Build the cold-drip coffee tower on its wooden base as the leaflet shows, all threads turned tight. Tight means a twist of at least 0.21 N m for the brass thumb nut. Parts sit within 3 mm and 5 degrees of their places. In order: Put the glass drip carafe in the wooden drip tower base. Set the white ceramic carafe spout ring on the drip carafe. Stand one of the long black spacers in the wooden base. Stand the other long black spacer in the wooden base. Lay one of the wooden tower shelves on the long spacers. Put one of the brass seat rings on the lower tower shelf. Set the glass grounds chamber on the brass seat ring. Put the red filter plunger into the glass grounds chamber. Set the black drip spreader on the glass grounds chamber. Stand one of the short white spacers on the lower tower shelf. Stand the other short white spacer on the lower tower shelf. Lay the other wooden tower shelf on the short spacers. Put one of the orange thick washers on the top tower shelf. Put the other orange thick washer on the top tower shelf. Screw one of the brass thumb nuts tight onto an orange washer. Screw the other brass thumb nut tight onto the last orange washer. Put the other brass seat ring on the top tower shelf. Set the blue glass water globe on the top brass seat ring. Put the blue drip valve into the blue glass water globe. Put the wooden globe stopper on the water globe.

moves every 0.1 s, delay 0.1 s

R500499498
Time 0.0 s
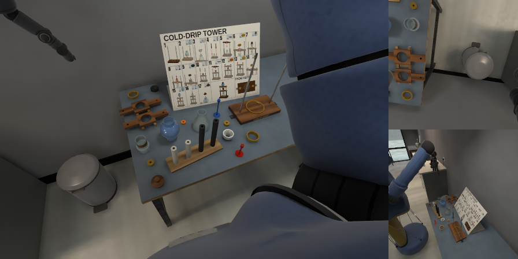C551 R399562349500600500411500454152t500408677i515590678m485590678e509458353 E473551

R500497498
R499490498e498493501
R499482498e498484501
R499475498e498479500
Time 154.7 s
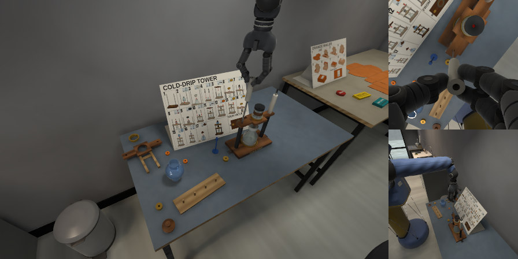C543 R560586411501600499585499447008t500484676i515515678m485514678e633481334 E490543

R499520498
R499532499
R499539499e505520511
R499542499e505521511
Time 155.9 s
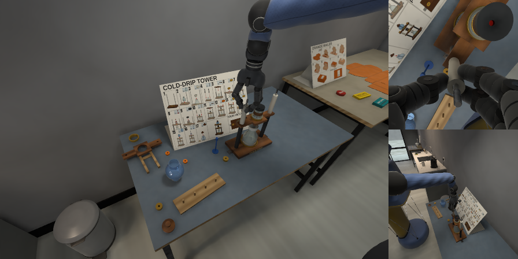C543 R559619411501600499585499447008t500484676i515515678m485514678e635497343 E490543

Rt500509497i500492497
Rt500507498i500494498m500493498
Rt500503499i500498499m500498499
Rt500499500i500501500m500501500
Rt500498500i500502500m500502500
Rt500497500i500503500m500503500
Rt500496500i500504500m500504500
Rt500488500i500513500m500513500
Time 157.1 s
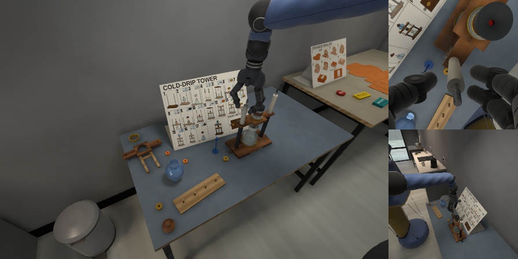C543 R559619411501600499585499447056t500459677i515539679m485538679e635497343 E490543

hold
Rt500497500
Ri500501500m500501500
hold
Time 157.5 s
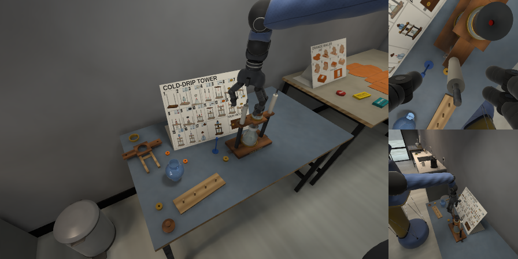C543 R559619411501600499585499447082t500447676i515552678m485552678e635497343 E490543

hold
R499497499
R499490499
R499481499
R499469499500501500500
R497461498500502500500e499484491
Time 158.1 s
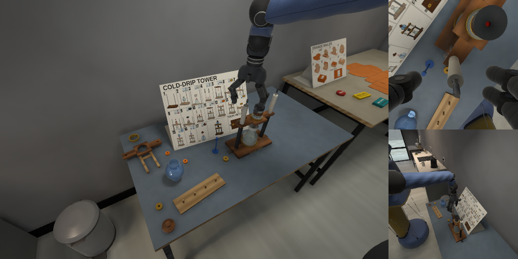C543 R559611411501600499584499446082t500447676i515552678m485552678e636494341 E490543

R493463498500502500500e495484494
R487473499500502500500e491489500
R478486499500503500500e486495507
R470497499500503500500e481498512
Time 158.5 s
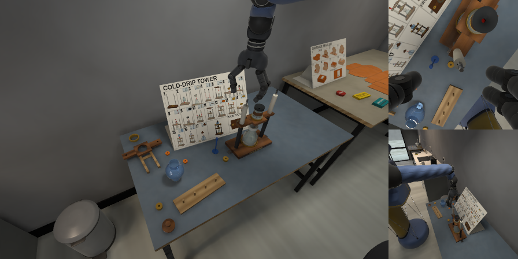C543 R554600411500600499582499443082t500447676i515552678m485552678e632488340 E490543

R459508498500504500500
R450516497500504500500
R445520497500504500500
R443520497500504500500e461509527
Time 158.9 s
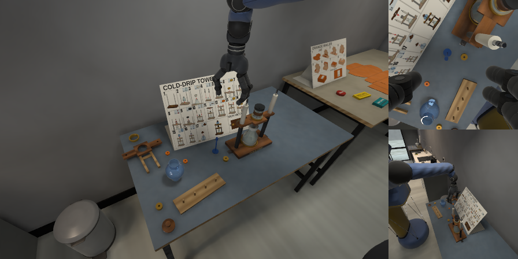C543 R534606410501600499579499438082t500447676i515552678m485552678e618489350 E490543

R443520496501504501500e460510525
R443521496501504501500e460513524
R443521496501504501500e458515524
R442520497500504501500e456516523
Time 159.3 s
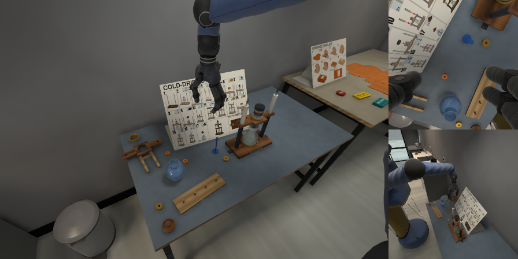C543 R509616409501600499575499434082t500447676i515552678m485552678e599493360 E490543

R443521497500504501500e455517521
R443522497501503501500
R444522497501503501500
R444522497501503500500
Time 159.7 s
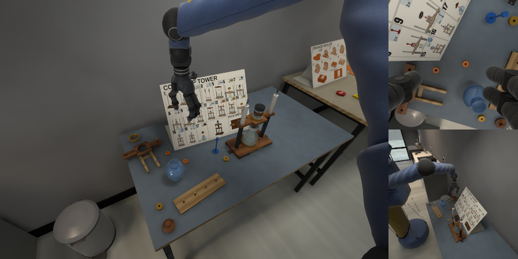C543 R485626408500600499571499430082t500447676i515552678m485552678e578500368 E490543

R445525497501504500500
R446527496501504501500e451524512
R447529497501504501500e452524509
R448530497501504501500
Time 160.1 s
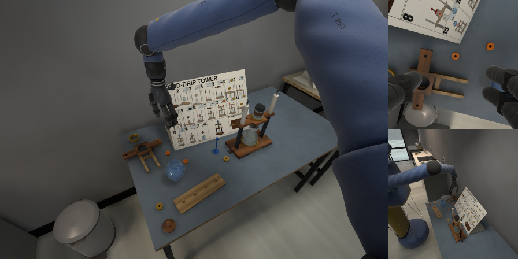C543 R461638407501600499567499425082t500447676i515552678m485552678e556510373 E490543

R450534497501504501500
R454537497501504501500
R458542498501505500500
R463545498501506500500
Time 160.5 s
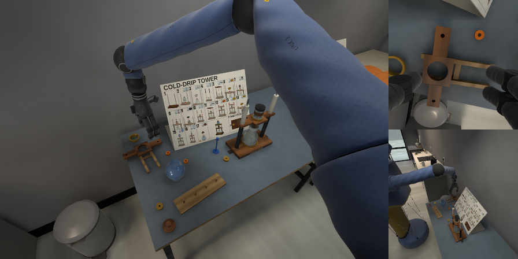C543 R441655406500600499561499421082t500447676i515552678m485552678e535524375 E490543

R473546498501506501500
R482543499502505501500e479536501
R491533500502503501500e485526500
R497522499501502500500e492518500
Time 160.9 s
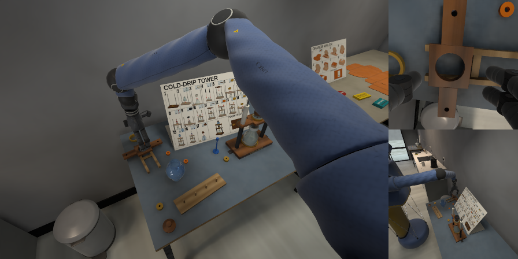C543 R432673406500600500556500417082t500447676i515552678m485552678e525538375 E490543

R501510499e499512501
R500502499e498505500
hold
hold
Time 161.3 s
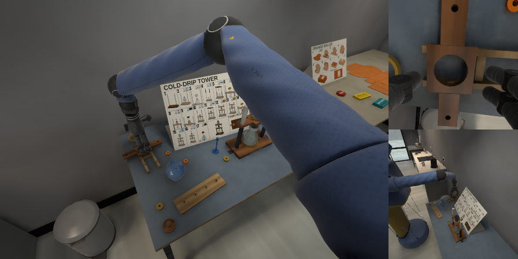C543 R432676406500600500555500416082t500447676i515552678m485552678e524540375 E490543

R499507502
R498515504
R498518503500501500500
R498515501
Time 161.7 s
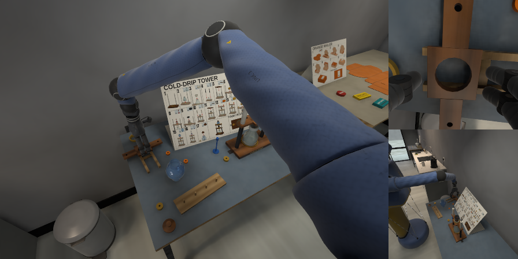C543 R432682408500600500554500416082t500447676i515552678m485552678e523544375 E490543

R499508499
R500501498
hold
hold
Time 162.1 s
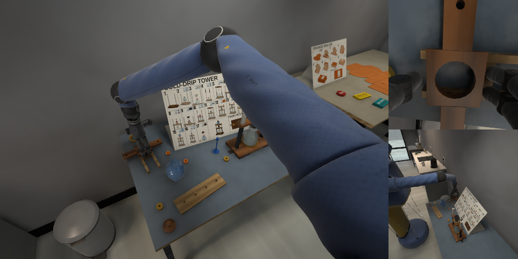C543 R432684408500600500554500416082t500447676i515552678m485552678e522546375 E490543

Rt500504500i500496500m500496500
Rt500505500i500495500m500495500
Rt500505500i500495500m500495500
Rt500505500i500495500m500495500
Rt500505500i500495500m500495500
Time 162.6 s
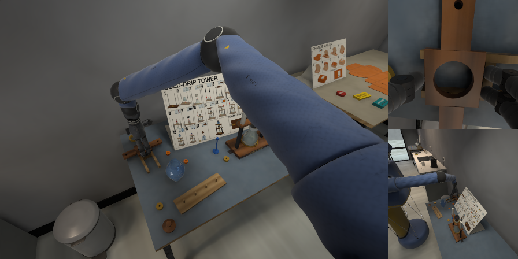C543 R432684408500600500554500416073t500451677i515547678m485547678e522546375 E490543

Rt500503500i500498500m500498500
Rt500508499i500495500m500495499
Rt500513498i500491499m500491499
R499497499t500515498i500489499m500489499
R499488499t500515498i500488499m500488499
R500475499
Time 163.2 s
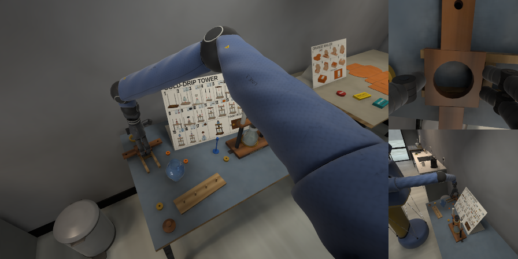C543 R432682407500600500554500416071t500453676i515546678m485546678e523545375 E490543

R500459499
R500446499t500515498
R504439500500501500500e510462497
R509436500e514459496
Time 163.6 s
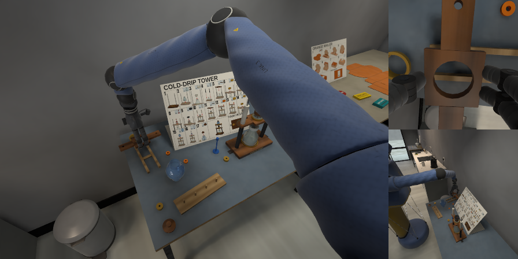C543 R433661407499600501554501416070t500453676i515546678m485546678e528531375 E490543

R519439501e521460496
R529444502499501499500
R540452504
R550460504499501500500
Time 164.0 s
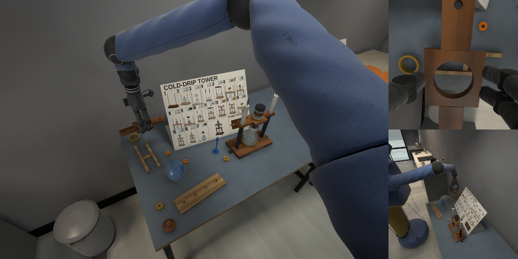C543 R445637409500600501553501415070t500453676i515546678m485546678e542514373 E490543

R557469504
R560475505
R560478505499501499500e551485494
R560479504e550484491
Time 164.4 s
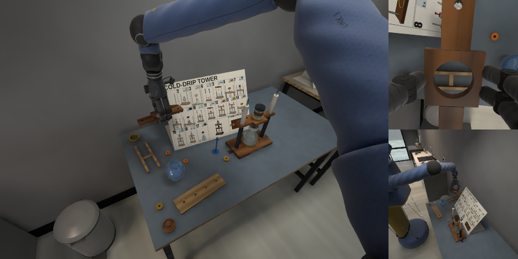C543 R470626411499600500552501414070t500453676i515546678m485546678e567505371 E490543

R560479504500501499500e551486489
R561479504500501499500e551489488
R560478504e549490486
R560478504499501499500e547491484
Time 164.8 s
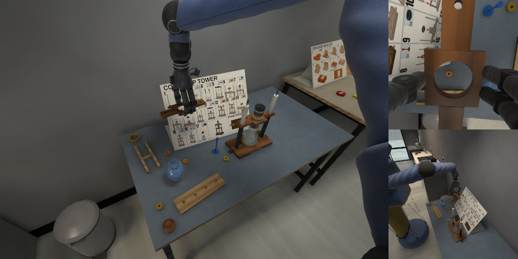C543 R496617413499600501551501414070t500453676i515546678m485546678e590499365 E490543

R561479504e546492482
R560478505500501499500e546492480
R560478505e543494480
R560478504e541495479
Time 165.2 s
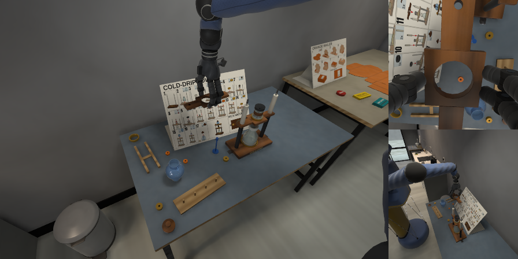C543 R523608416499600501550501413070t500453676i515546678m485546678e611495356 E490543

R559478504499501499500e539496478
R560479504e536496477
R559479504500501499500e535497477
R560479504e533498477
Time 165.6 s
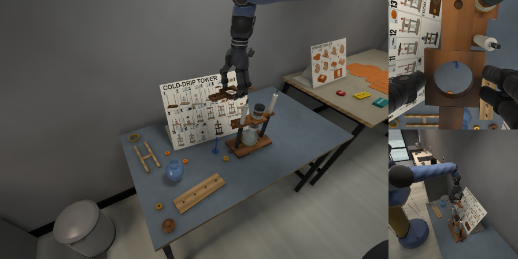C543 R550600418499600500549500413070t500453676i515546678m485546678e629493345 E490543

R559482504500501499500e530501479
R556488504e526504482
R545496504e520506487
R533505502500501499500e514508493
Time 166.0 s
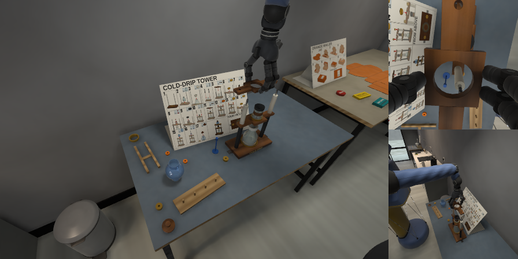C543 R573595421499600500548500412070t500453676i515546678m485546678e641494336 E490543

R518511501
R508513500
R502508499
hold
